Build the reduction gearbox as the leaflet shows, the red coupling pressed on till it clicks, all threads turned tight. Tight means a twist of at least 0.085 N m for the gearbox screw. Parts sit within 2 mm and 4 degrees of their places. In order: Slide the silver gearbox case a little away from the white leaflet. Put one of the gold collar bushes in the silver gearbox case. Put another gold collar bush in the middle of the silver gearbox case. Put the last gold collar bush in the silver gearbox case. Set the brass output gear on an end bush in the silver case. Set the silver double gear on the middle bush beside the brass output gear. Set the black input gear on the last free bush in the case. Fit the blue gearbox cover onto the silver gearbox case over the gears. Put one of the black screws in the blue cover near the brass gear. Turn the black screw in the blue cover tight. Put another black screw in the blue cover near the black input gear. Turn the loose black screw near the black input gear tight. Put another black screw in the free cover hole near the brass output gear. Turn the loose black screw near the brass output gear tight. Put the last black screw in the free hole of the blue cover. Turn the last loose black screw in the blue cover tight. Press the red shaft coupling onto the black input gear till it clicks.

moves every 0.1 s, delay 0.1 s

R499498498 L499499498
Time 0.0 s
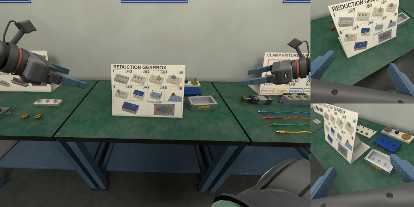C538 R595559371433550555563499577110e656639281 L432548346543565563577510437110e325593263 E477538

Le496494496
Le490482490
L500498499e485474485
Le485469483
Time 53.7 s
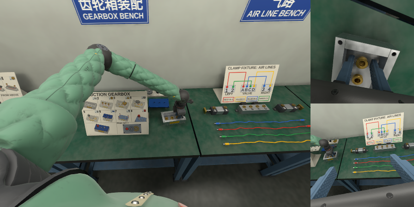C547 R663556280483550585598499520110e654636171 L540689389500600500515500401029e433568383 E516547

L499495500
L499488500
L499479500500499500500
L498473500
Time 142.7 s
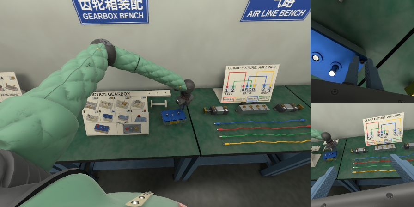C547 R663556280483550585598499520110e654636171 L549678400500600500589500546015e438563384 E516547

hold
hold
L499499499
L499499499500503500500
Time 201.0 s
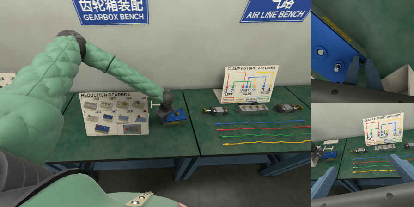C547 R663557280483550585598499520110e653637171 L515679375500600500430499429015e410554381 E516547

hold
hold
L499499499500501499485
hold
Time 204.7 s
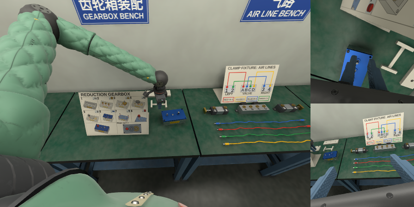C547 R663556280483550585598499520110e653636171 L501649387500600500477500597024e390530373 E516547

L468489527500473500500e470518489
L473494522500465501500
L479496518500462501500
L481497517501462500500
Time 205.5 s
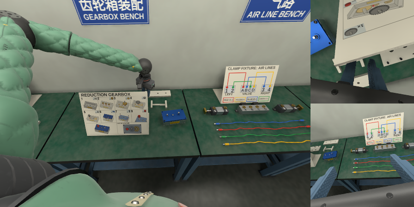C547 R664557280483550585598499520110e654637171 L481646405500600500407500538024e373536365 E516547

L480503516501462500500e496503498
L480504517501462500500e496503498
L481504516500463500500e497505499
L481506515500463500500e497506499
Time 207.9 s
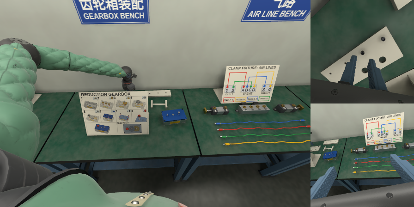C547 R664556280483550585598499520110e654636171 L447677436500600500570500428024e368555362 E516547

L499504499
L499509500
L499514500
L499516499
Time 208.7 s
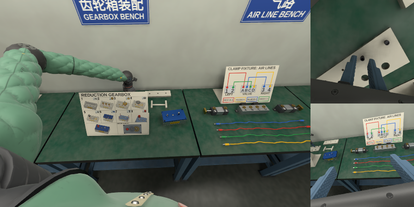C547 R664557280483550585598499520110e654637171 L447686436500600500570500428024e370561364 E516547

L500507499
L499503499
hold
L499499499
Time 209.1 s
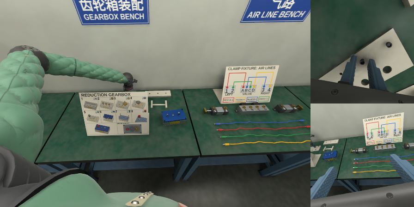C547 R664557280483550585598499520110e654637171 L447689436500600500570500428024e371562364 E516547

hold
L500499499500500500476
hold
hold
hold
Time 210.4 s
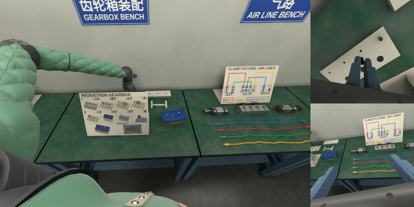C547 R664557280483550585598499520110e653637171 L450672435500600501570500428008e367554362 E516547

L525453485
L533457482
L539463479
L542468477e519486511
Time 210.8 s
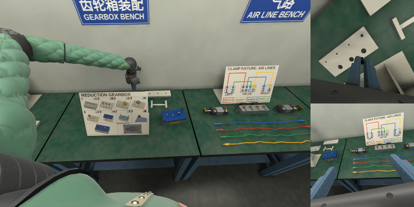C547 R664557280483550585598499520110e654637171 L463654428500600501570500428008e368545363 E516547

L545474475499495500500e524488514
L546479474499487500500e527489515
L548483473500478500500
L548487473500470500500
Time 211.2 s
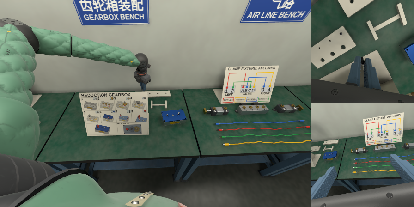C547 R664557280483550585598499520110e654637171 L480645419500600500578500437008e374540366 E516547

L550490473500464500500
L548494473500463500500e540497518
L549498472500462499500e544497518
L549501473500463499500
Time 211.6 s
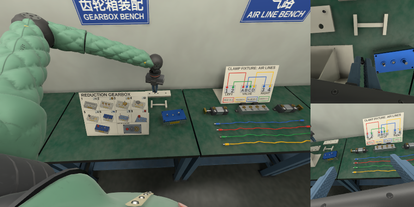C547 R664557280483550585598499520110e653637171 L501642408499600500598501483008e388538373 E516547

L550504472500462499500
L548507473500462500500
L547511473500462500500e549508514
L546515474500463500500e553511513
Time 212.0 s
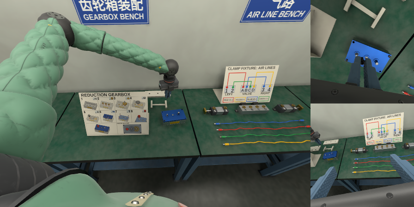C547 R663557280483550585598499520110e653637171 L524646396499600500590501543008e409539380 E516547

L546519474500462500500e552515511
L544525475501462499500e552521509
L540530478501464499500e548525506
Re502498501 L536534479500468499500
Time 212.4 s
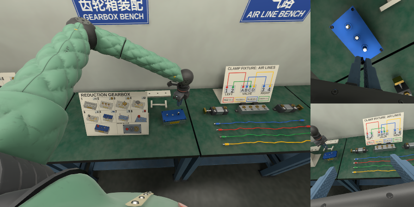C547 R663556280483550585598499520110e654636171 L542655386499600501556500583008e429544384 E516547

Re498499500 L528535483500475500500e539530503
L519528489501486499500e527524501
L509525492500494499500
L503510497
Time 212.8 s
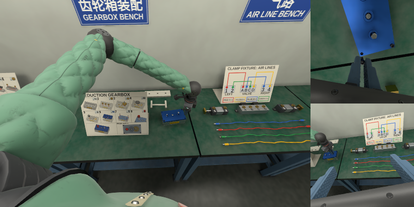C547 R662557280483550585598499520110e652637171 L551669381499600500535500594008e438553385 E516547

L500500499500500500500
hold
hold
hold
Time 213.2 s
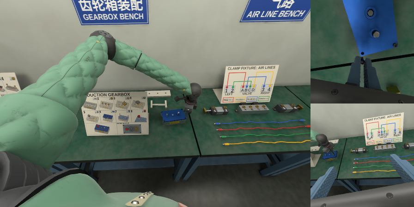C547 R663557280483550585598499520110e653637171 L552670381499600500534500594008e440555385 E516547

L499503500
L498506501500501500500
L498508500
L498506500
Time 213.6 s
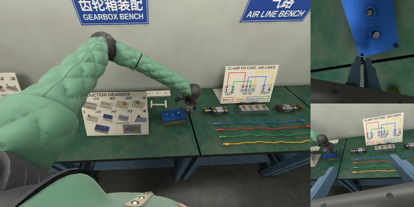C547 R663557280483550585598499520110e653636171 L552672381499600500535500594008e441556385 E516547

L499503499
L499500499
hold
hold
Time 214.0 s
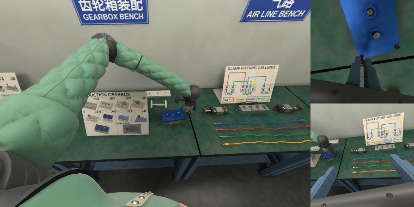C547 R663557280483550585598499520110e653636171 L552674381499600500535500594008e441557384 E516547

L498502500
L498506500
L498508499
L499508499
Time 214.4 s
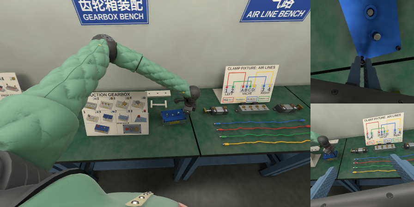C547 R663557280483550585598499520110e653636171 L552675381499600500535500594008e441558384 E516547

L499507499
L499506499
L498503499
hold
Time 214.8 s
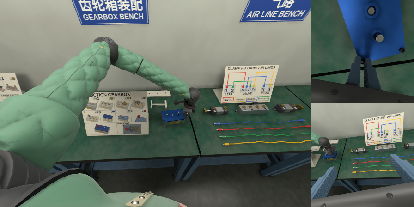C547 R663557280483550585598499520110e653637171 L552679381499600500535500594008e442561384 E516547

hold
L498501499500523499500
L499501499500546499500e507498500
L499501499500557500500
L499501499500557500500
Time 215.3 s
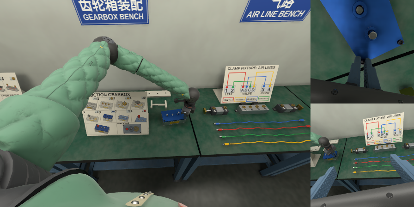C547 R663557280483550585598499520110e653637171 L552679381500600500570500572008e443559385 E516547

L499500499500557500500e508496500
L498500499500558500500
L498500499501558500500
L498500499501557500500e508498500
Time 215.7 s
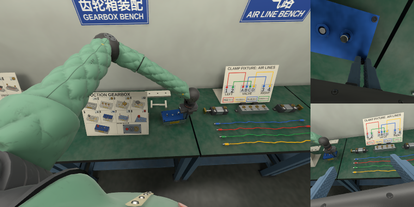C547 R663557280483550585598499520110e653637171 L552679381500600500600500498008e444557385 E516547

L498500499500557500500
L499500499500557500500
L498500499500557500500e509499499
Re498498499 L498500499500557500500
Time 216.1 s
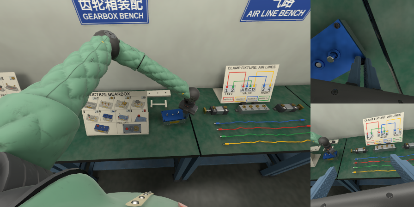C547 R663556280483550585598499520110e653636171 L552678381500600500568500426008e445554385 E516547

L499500499501557500500
L498500499501557500500e507500500
Re503497501 L499500499500558500500
L499500499500557501500
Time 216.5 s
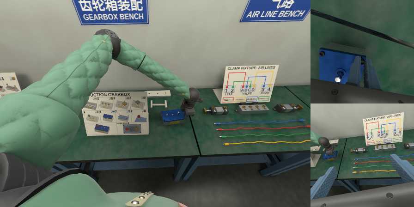C547 R663556280483550585598499520110e654636171 L552678381501600500493501400008e446551385 E516547

L499500499500557500500
L498500499500557500500
L498500499500557500500e508501500
L498500499500556500500
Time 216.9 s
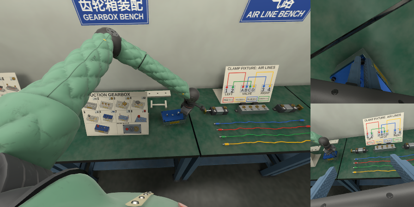C547 R663557280483550585598499520110e653636171 L552679381500600500422501437008e447551385 E516547

L499500499500557500500
L499500499501556500500e507502500
L498500499501557500500
L498500499500557500500
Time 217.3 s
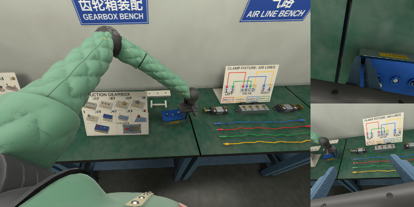C547 R663557280483550585598499520110e653636171 L552679381501600500401501513008e448550385 E516547

L498500499500557501500e506503500
L498500499500557501500
L499500499500556500500e508502500
L498500499500557500500
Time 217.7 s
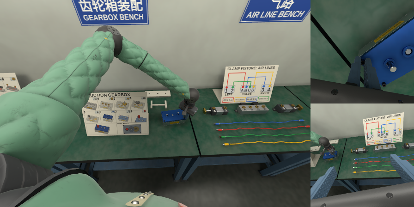C547 R663557280483550585598499520110e652637171 L552679381500600500442500581008e448550384 E516547

L498500499501547500500
L498500499501525500500
hold
hold
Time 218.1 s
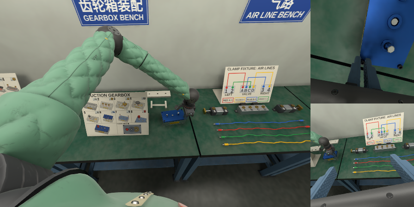C547 R663558280483550585598499520110e652637171 L552680381501600501492500600008e449550384 E516547

L498500499500499500510
L498500499500499500506
hold
L499499499
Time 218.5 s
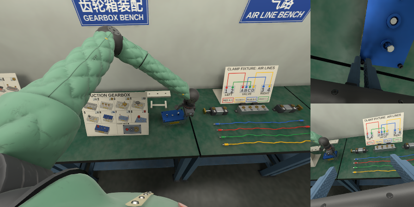C547 R663558280483550585598499520110e652637171 L552680381500600500491500600018e449550384 E516547

L499498499500497500500
L499498499500480500500e493523500
L499498499500458500500
L498499499500446500500
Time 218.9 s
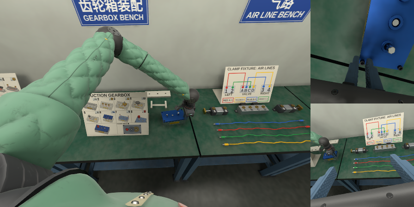C547 R663558280483550585598499520110e651638171 L551681381500600500472500596014e445556385 E516547

L499498500500444500500
L499499499500444500500
L499498499500443499500
L499498499500444499500e499507500
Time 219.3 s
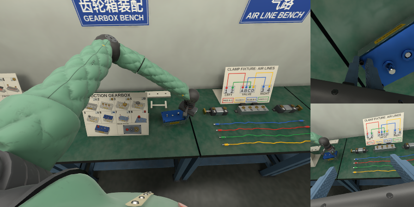C547 R663558280483550585598499520110e652638171 L552681381500600500416500555014e444559384 E516547

L498499499500443500500
L499498499500444500500
L499497500500444500500
L499499499500444499500
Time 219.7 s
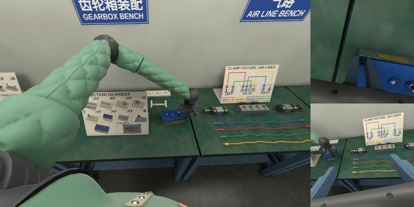C547 R663556280483550585598499520110e653636171 L552678381500600500403500477014e442559384 E516547

L499499499500444499500e501509499
L499499500500444500500
L499498500500443500500
L499500499500444500500
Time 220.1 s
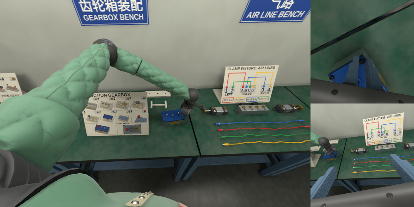C547 R663558280483550585598499520110e652637171 L552680381500600500459500409014e440565384 E516547

L499498499500443500500
L499498499500444500500e501509499
L498498499500443500500
L499498499501444500500
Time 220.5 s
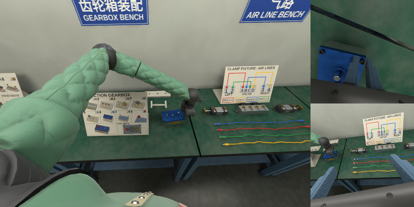C547 R663558280483550585598499520110e652637171 L552680381500600500529500404014e438567384 E516547

L499499499501444500500
L499498499500444500500e500512498
L498499500500444499500
L499498500500444500500
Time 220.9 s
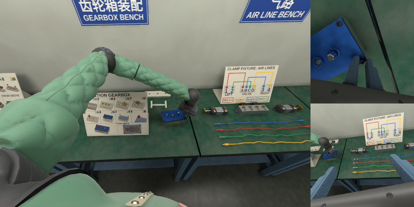C547 R663558280483550585598499520110e652637171 L552680381500600500589500455014e436572383 E516547

L499499499500444500500e501513498
L500499499500443500500
L499499499500443500500
L499498499500444500500e499515497
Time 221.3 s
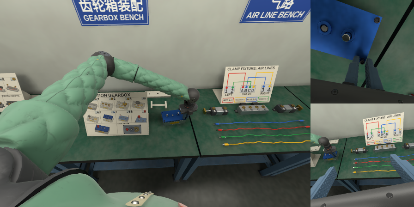C547 R663558280483550585598499520110e652637171 L552680381500600500590500543014e434578382 E516547

L498498499500443500500
L498498499500451500500
L499499499500473500500
hold
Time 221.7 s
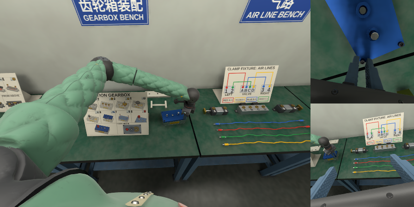C547 R663558280483550585598499520110e652637171 L552679381500600500539500592014e432583381 E516547

L499499500501499500500
hold
hold
L499498499500500499486
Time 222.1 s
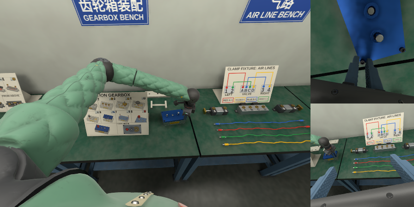C547 R663558280483550585598499520110e652637171 L552680381500600501536500593014e432583381 E516547

hold
hold
hold
hold
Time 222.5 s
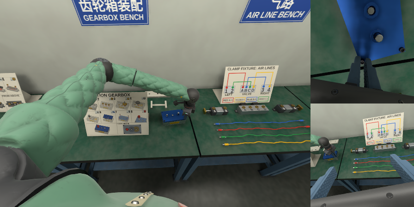C547 R663558280483550585598499520110e652637171 L552679381501600501536499593009e432583381 E516547

hold
L499498500500509500500e507496501
L499498500500531500500
L499498500500550501500
L499498500500558500500e510489503
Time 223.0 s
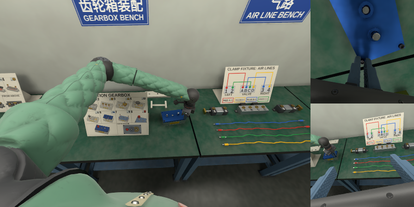C547 R663558280483550585598499520110e652637171 L552680381501600500552500585009e432581381 E516547

L499498500500559500500
L499498500501559500500e511487503
L499498500501558500500
L499498500501558500500
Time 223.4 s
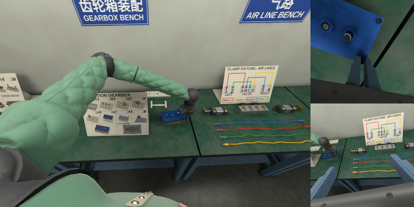C547 R663558280483550585598499520110e652637171 L552680381500600500600500507009e435574383 E516547

L499498500500557500500e510490502
L499498500500557500500
L499498500501557500500
L499498500501557499500e508492501
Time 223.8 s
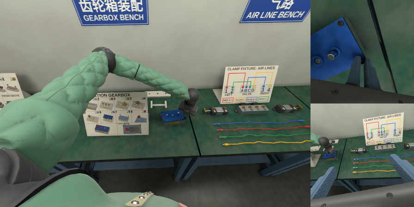C547 R663558280483550585598499520110e652637171 L552679381500600500573500432009e437570383 E516547

L499498500500556499500
L499498500500556500500
L499498500501557500500e510493501
L499498500501556500500
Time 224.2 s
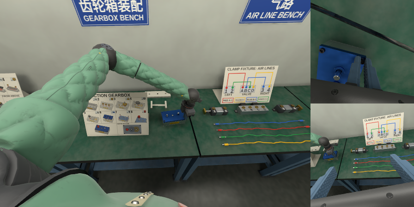C547 R663558280483550585598499520110e652637171 L552680381500600500502500400009e439566384 E516547

L499498500500557500500e511491501
L499498500500556500500
L499498500501556500500
L499498500501555500500
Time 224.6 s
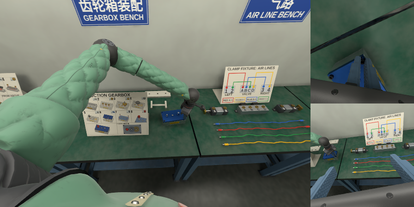C547 R663558280483550585598499520110e652637171 L552680381500600500429500430009e441562384 E516547

L499498500500557500500e509496500
L499498499500556500500
L499498499500556500500
L499498499500557500500e509496500
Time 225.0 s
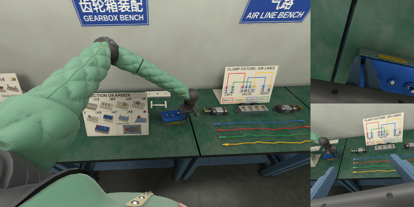C547 R663558280483550585598499520110e652638171 L552680381500600500400500493009e442561384 E516547

L499498499500556500500
L499498499500556500500
L499498500500557500500e508497500
L499498500501556500500
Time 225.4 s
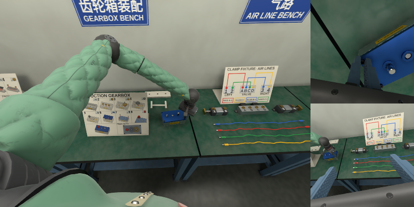C547 R663558280483550585598499520110e652638171 L552680381500600500434500575009e444558384 E516547

L499498500501552500500
L499498500500533500500
hold
hold
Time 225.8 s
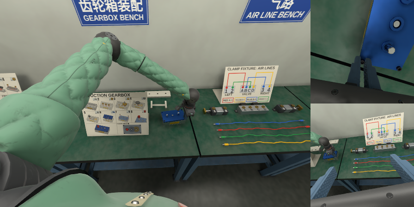C547 R663558280483550585598499520110e652637171 L552680381500600500488500599009e445556385 E516547

hold
L499498499500500499510
L499498499500500499506
hold
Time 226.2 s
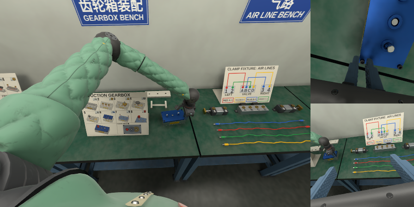C547 R663558280483550585598499520110e652637171 L552680381500600500489500599019e445556384 E516547

hold
hold
hold
L498498500500488500500
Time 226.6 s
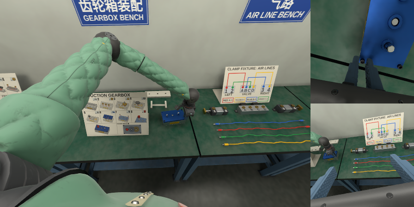C547 R663558280483550585598499520110e652637171 L552680381501600500488500599015e445556384 E516547

L498498500500466500500e504503500
Re502499501 L499499499500450500500
L499499499500445500500
L499498500500444500500
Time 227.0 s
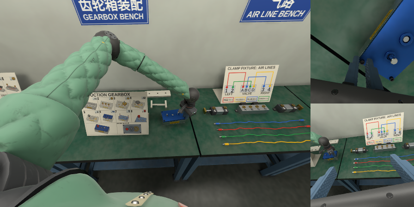C547 R663557280483550585598499520110e653637171 L552679381500600500442500581015e445556384 E516547

L498500499500443500500
L499498499500443500500
L499498499500444500500
L499499499500444500500e502510499
